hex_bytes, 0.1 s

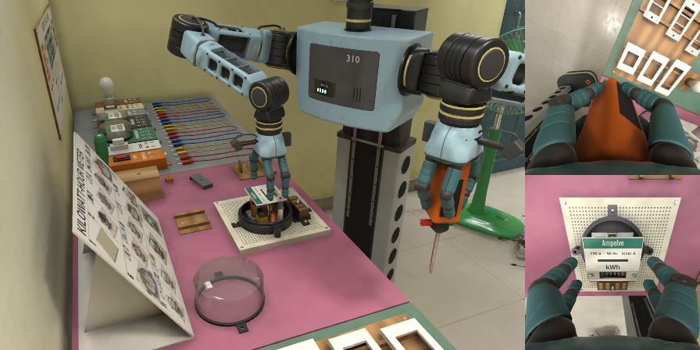R 9 496 946, -1 100 1, -36 -1 93, 93, tips 19 -54 131, 19 54 131, -19 54 132, -19 -54 132. L 280 354 604, 0 100 0, -72 0 -69, 19, tips 19 17 130, 19 -18 130, -19 -17 130, -19 17 130. Base. Camera 612, -1 45 89, 100 1 0

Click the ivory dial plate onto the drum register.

81184A7A78117DC7E32C9800800800800800800800800800800800800800800800800800800F57800800800800800800800800800800800800800800800
